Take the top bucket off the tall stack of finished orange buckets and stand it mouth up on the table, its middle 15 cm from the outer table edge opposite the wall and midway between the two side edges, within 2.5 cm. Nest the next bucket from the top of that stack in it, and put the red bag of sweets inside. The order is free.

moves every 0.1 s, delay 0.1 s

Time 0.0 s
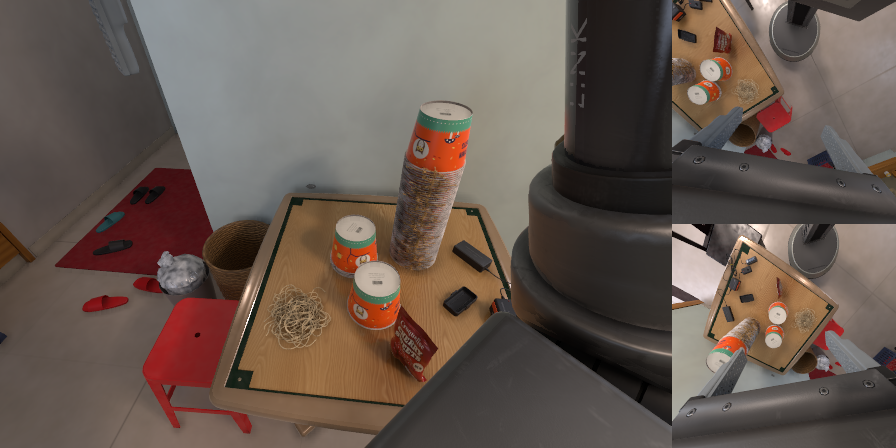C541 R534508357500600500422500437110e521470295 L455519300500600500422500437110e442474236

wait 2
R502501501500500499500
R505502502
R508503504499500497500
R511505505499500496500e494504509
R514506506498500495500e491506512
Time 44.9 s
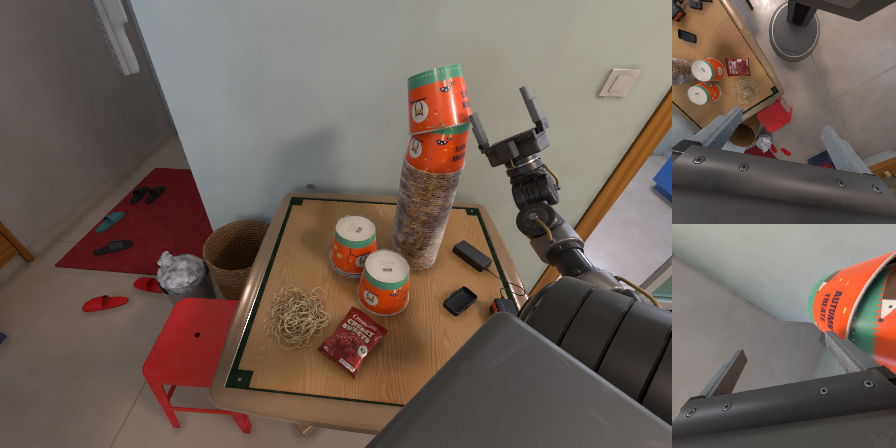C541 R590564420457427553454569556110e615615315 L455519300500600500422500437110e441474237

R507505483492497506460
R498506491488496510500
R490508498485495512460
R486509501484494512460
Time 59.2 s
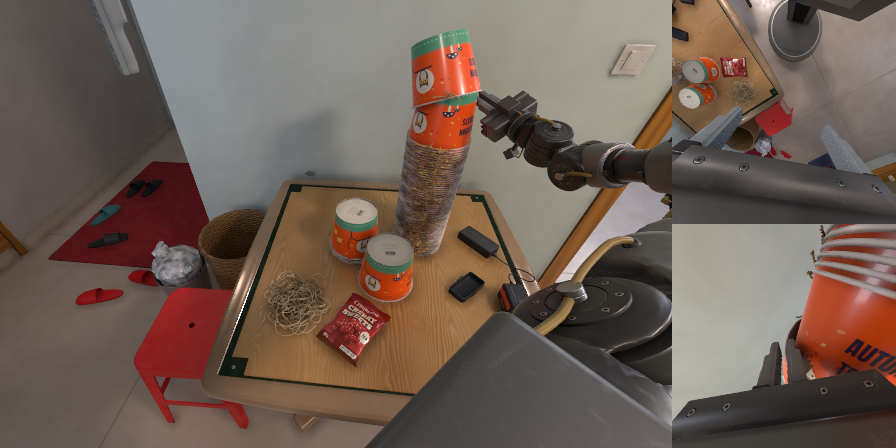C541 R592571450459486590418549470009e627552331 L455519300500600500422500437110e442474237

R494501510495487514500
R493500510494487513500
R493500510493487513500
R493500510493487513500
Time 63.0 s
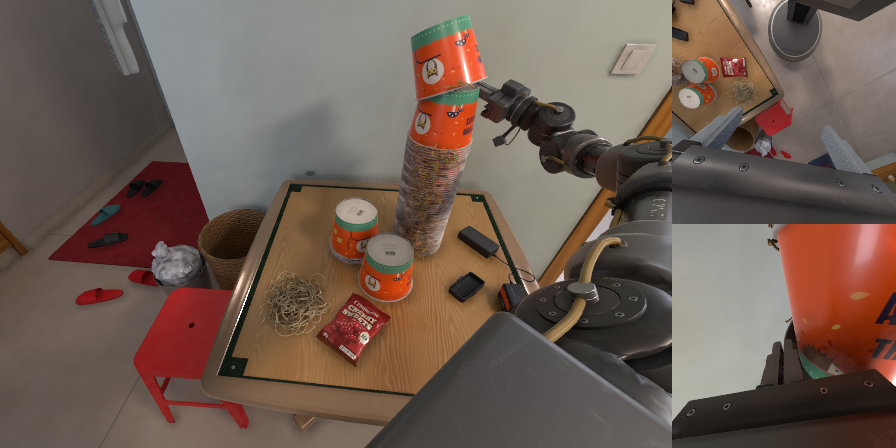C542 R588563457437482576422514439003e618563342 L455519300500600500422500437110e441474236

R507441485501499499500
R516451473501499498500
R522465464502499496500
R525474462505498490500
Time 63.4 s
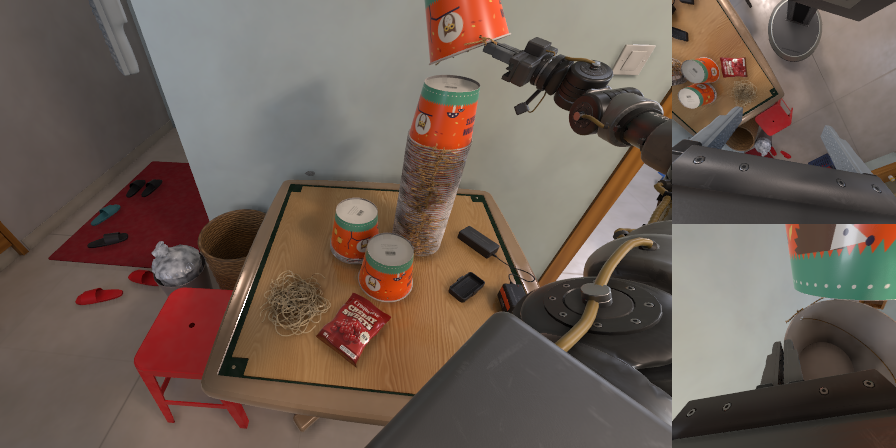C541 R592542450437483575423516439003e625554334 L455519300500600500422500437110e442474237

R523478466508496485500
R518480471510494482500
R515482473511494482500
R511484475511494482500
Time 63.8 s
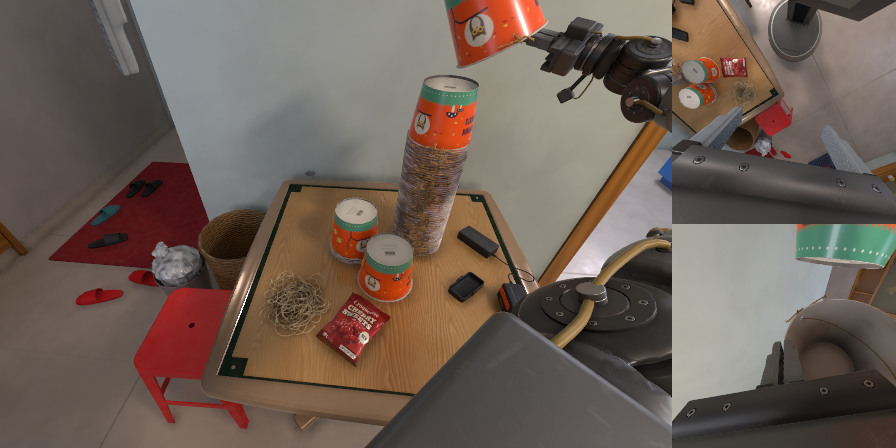C541 R599535439431487571429533438003e631545324 L455519300500600500422500437110e441474237

R508486475511493483500
R505487475512493483500
R502489475513493483500
R499490476513493484500
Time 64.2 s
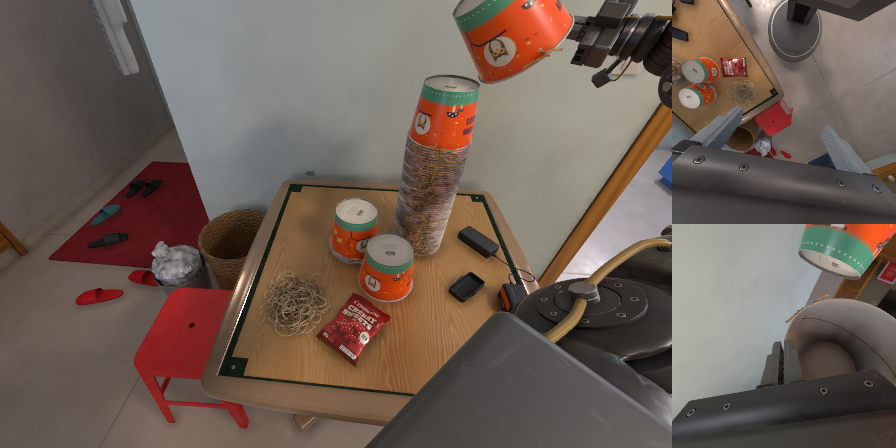C541 R603528428422495563448561440003e632540319 L455519300500600500422500437110e441474236

R496492476513492484500
R494493476513492484500
R492495476513491485500
R490495475514491486500
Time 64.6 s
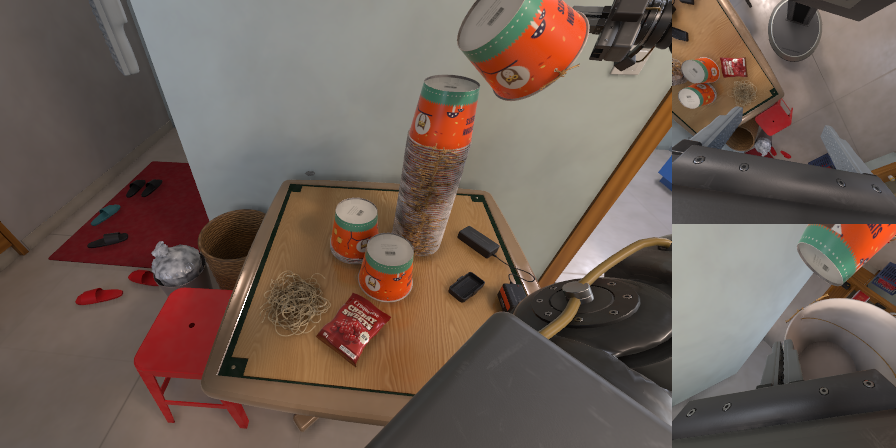C541 R602526420417502556466578447003e633535316 L455519300500600500422500437110e441474236

R488497475514491487500
R486498475515491487500
R484500475515490487500
R483502475515490487500
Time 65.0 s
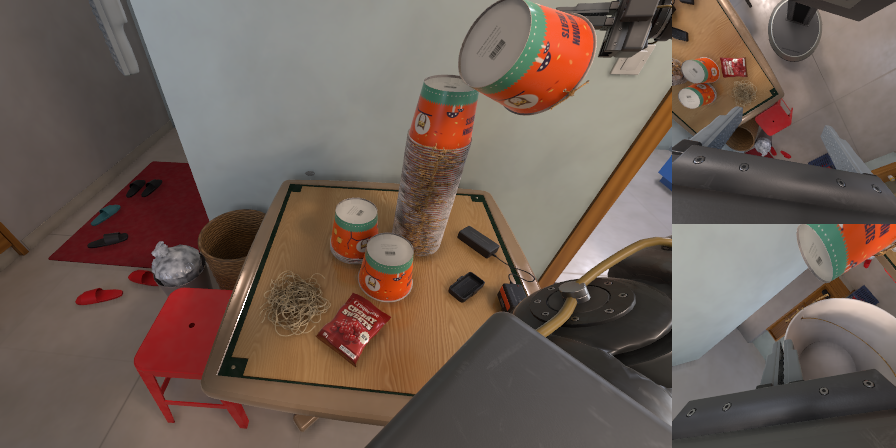C541 R597525409411509545490592462003e633530312 L455519300500600500422500437110e441474237

R482504474515490488500
R481505473515489488500
R480506473515489489500
R479508473515489489500
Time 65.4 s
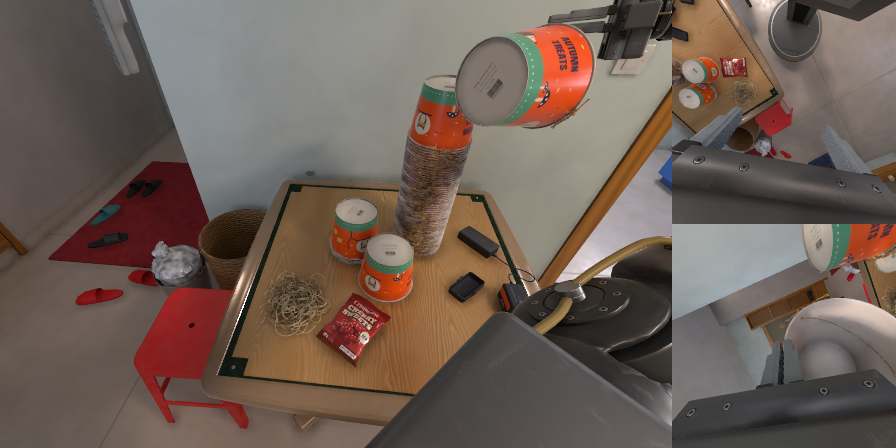C541 R590526400408516535510598482003e633525308 L455519300500600500422500437110e441474237

R479509472516489490500
R479511471516489490500
R479513471516488491500
R478515470516488491500
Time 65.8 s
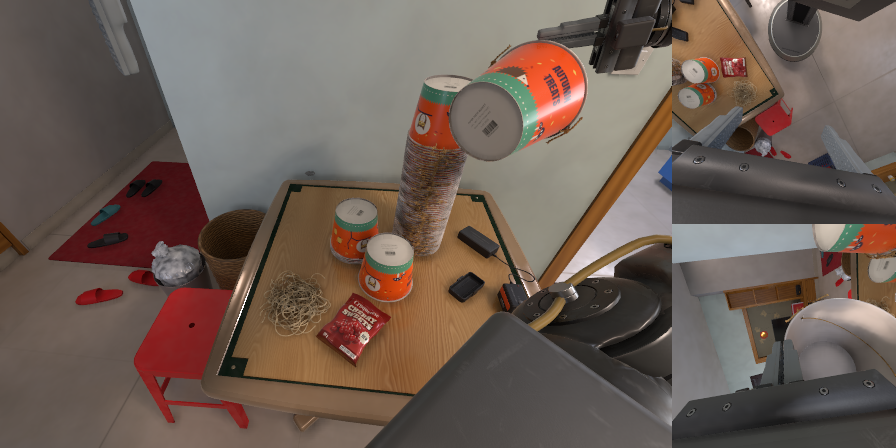C541 R582530389406523526525597505003e632518303 L455519300500600500422500437110e441474236

R478516471516488491500
R478518470516487491500e485473495
R479519470516487492500e483473498
R479521469516487493500
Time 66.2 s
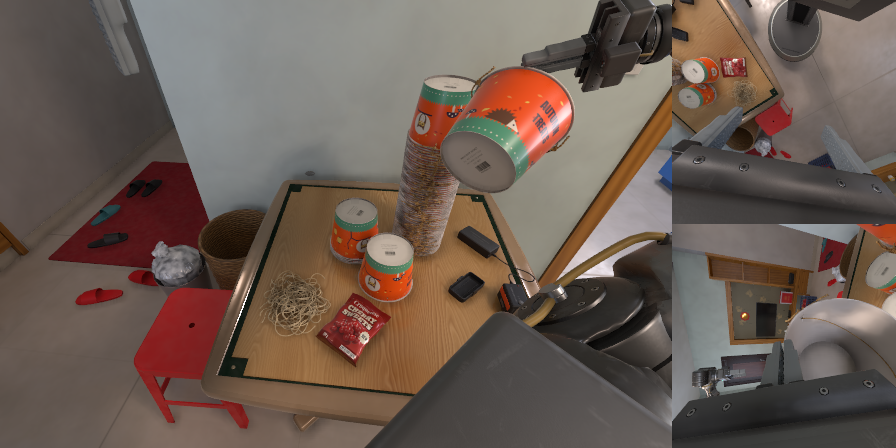C541 R573537378406529516533589531003e627508300 L455519300500600500422500437110e441474237

R480523469516487493500
R481526469516486494500
R482527469516486494500
R482529469516486494500
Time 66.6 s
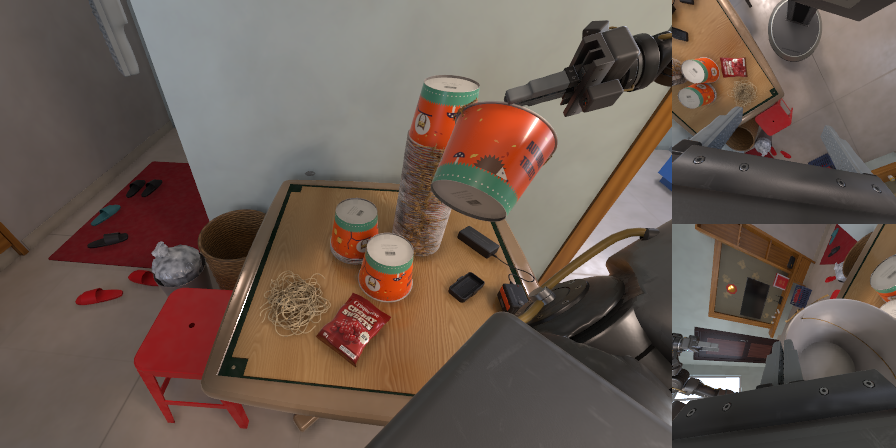C541 R566545368406534508533579552003e620498300 L455519300500600500422500437110e442474237

R483530470516486494500
R484532470516486495500e471481517
R485534470516485496500
R487537471516485496500
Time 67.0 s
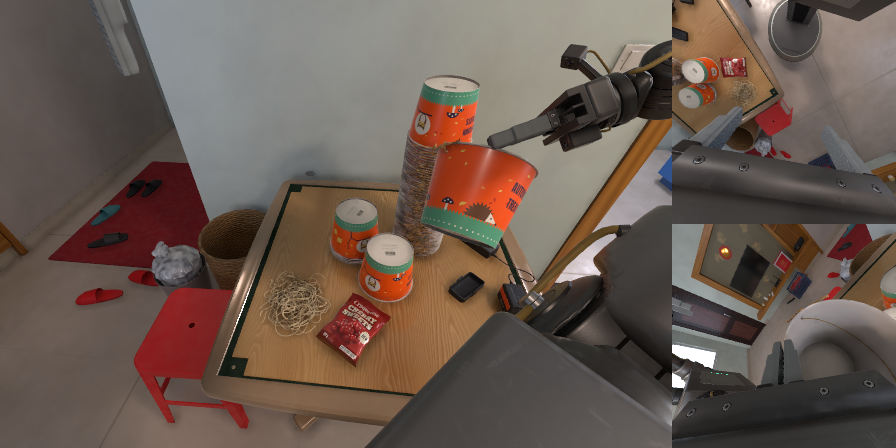C541 R560556356408540500527563573003e610490304 L455519300500600500422500437110e442474237

R488539471516485496500
R489541472516485496500
R490542473516485497500e475501533
R491545473517484497500
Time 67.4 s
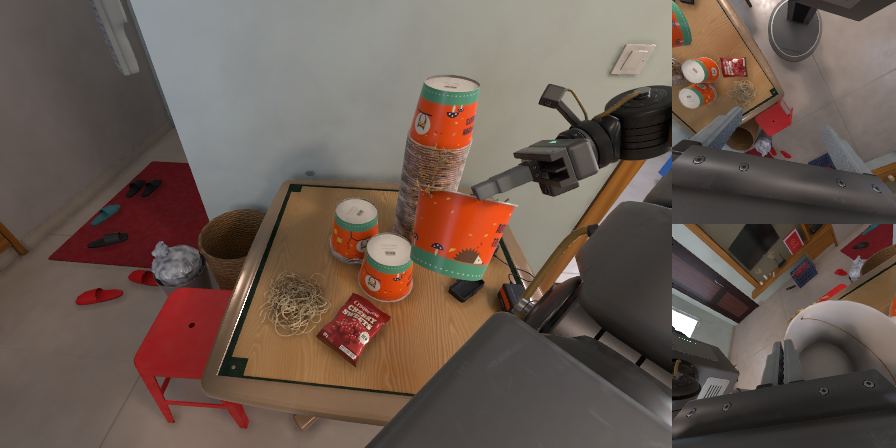C541 R555571345411545491514545588003e600487313 L455519300500600500422500437110e441474236

R492547475516484497500
R493549476516484498500
R495552477515484498500e494527539
R497555477516483499500e498534539
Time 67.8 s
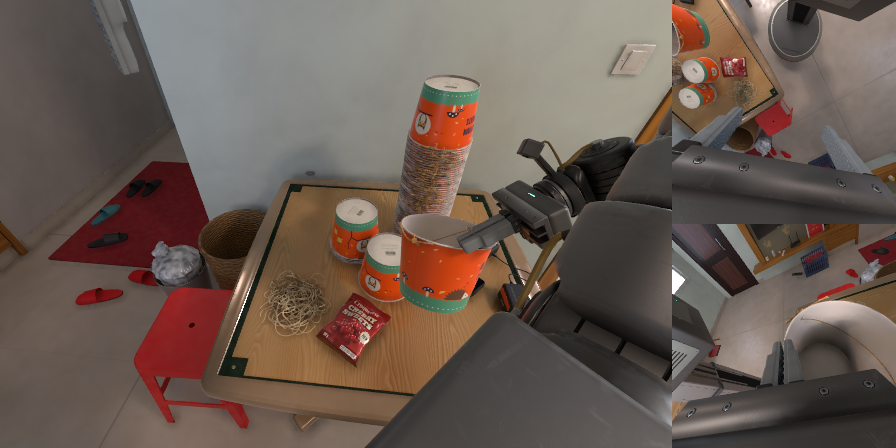C541 R552589335415551484497525597003e594491327 L455519300500600500422500437110e442474236

R498558479516483499500e503540537
R498560481515484499500e510546533
R499561484514485499500e514549528
R501561486514485499500e516552523
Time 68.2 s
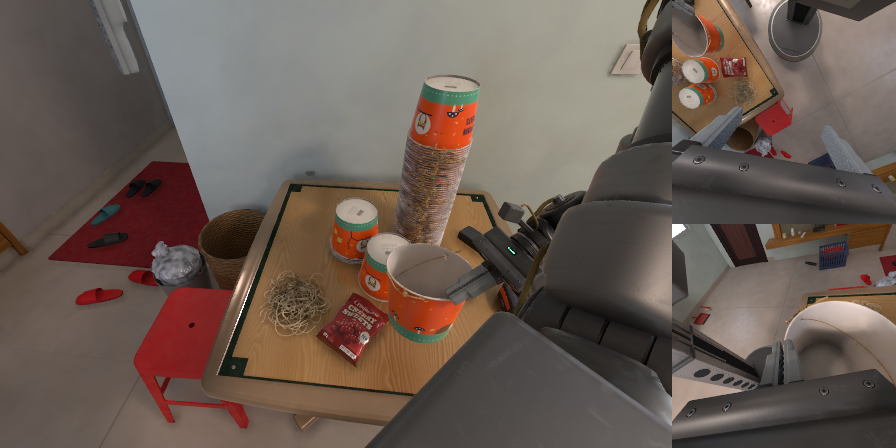C541 R550614326421556476473504596003e595507341 L455519300500600500422500437110e442474236

R501563487513486500500
R499563490509490500500
R497559493505495499500
R498538496502498499500
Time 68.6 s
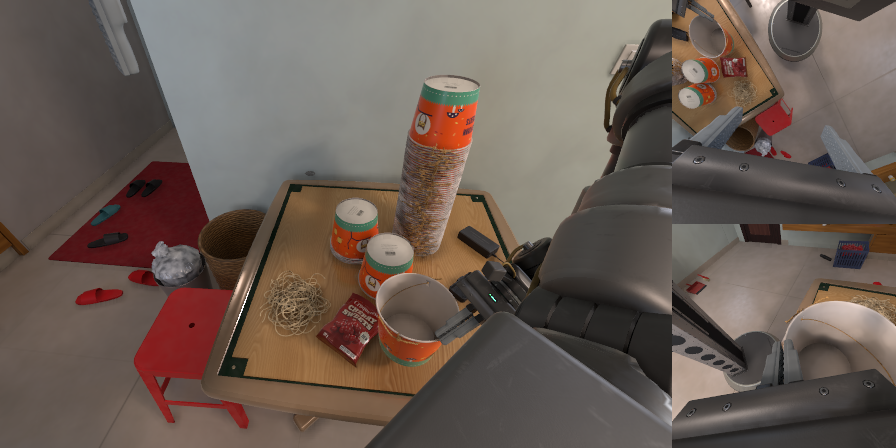C541 R550638322425559472458490590003e604529348 L455519300500600500422500437110e442474236

hold
hold
hold
R499499500
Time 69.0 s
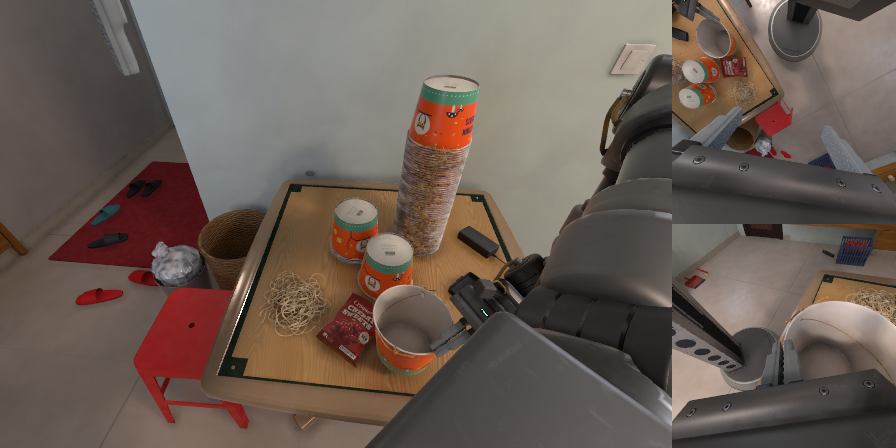C541 R550645321426560472457490590003e609539348 L455519300500600500422500437110e442474237

hold
hold
R501500500
hold
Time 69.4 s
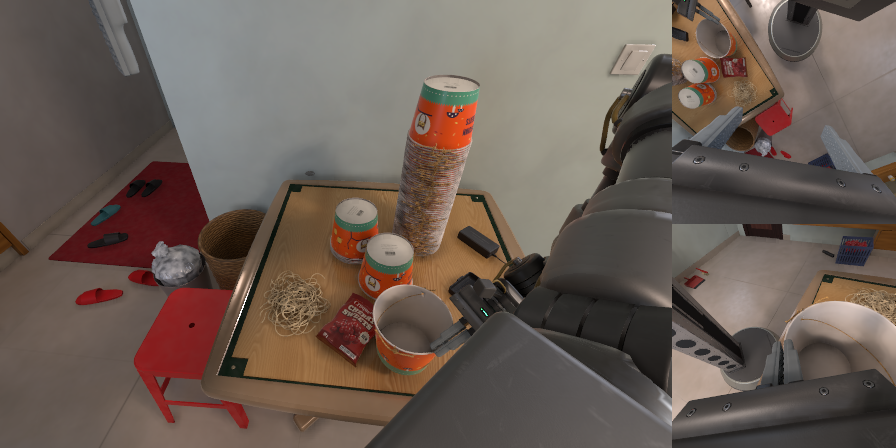C541 R549645321426560472457490590003e609538347 L455519300500600500422500437110e441474236

hold
hold
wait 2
R500501500
R500503500
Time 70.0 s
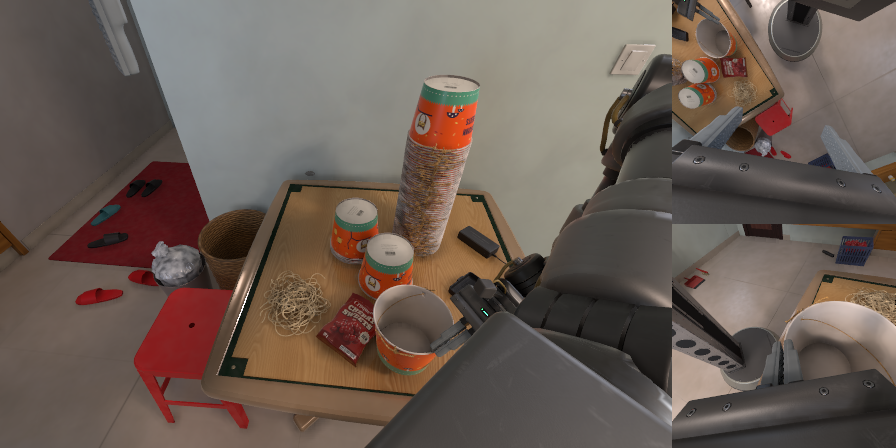C541 R550645321426560472457490590003e609539347 L455519300500600500422500437110e442474237

R500505500
R500507500
R500507500
R500507500
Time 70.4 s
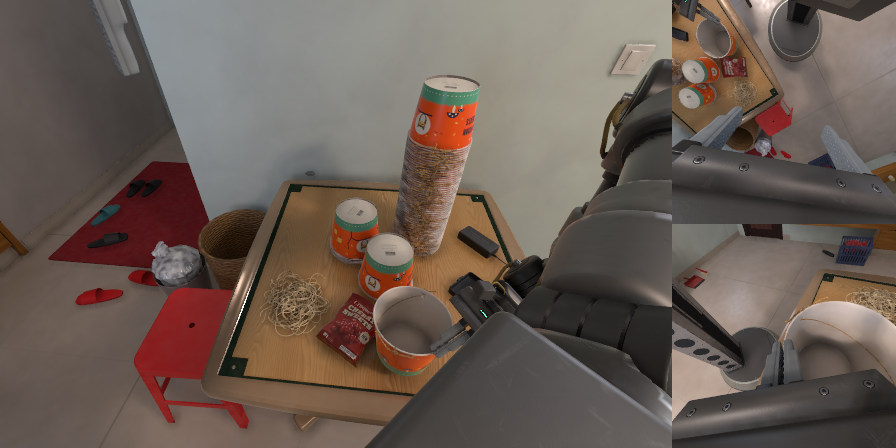C541 R550647321425560472457490590003e610540347 L455519300500600500422500437110e442474237

R500506500
R500506499
R500506499
R500506500
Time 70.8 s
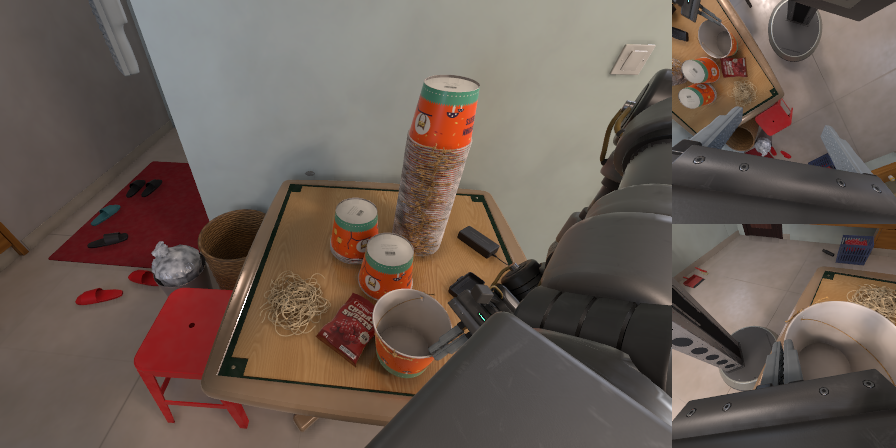C541 R550649321425560472457490590003e611543346 L455519300500600500422500437110e442474236

R500506500
R500506500
R500506499
R500506500
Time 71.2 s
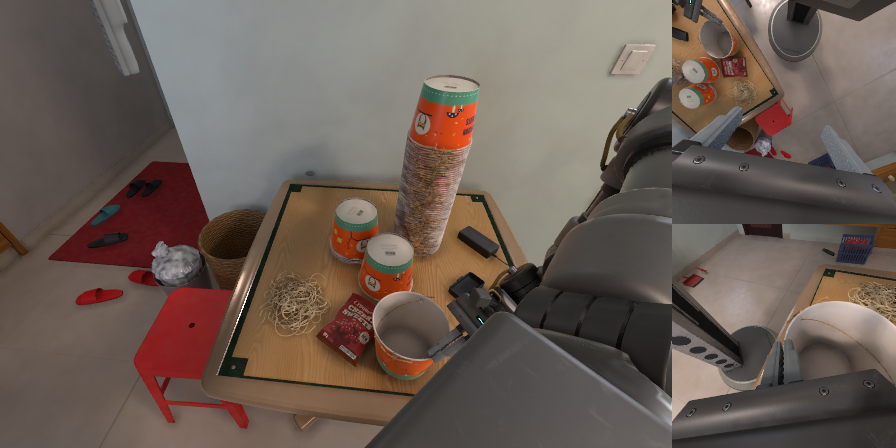C541 R550652321425560472457490590003e613546346 L455519300500600500422500437110e442474236

R499506500
R499506500
R500506500
R500506500
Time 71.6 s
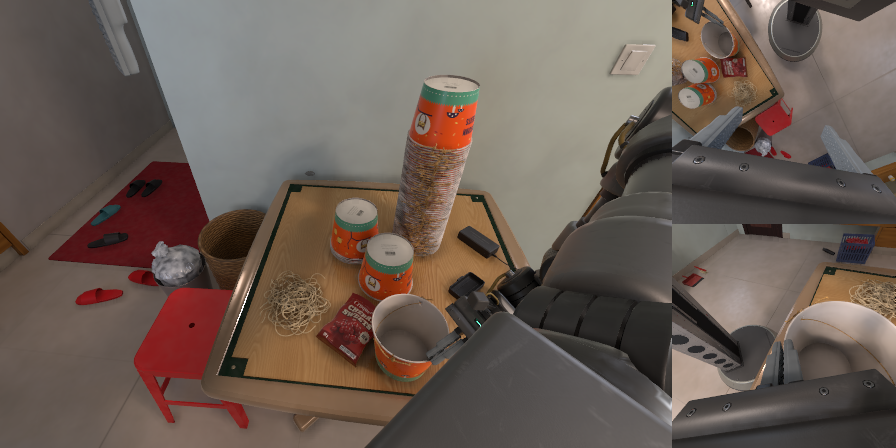C541 R550654321425560472457490590003e614548345 L455519300500600500422500437110e442474237

R500506500
R500500500
hold
hold
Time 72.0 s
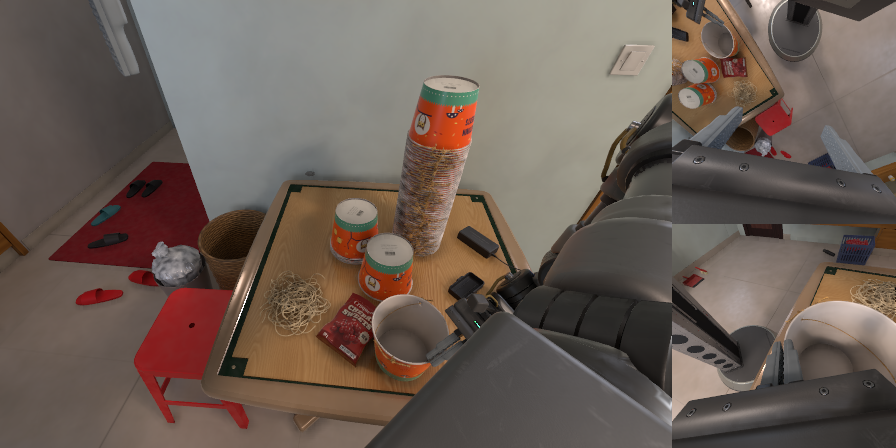C541 R550655322425560471457489590003e615550345 L455519300500600500422500437110e442474237

hold
hold
hold
R500500500500500500517
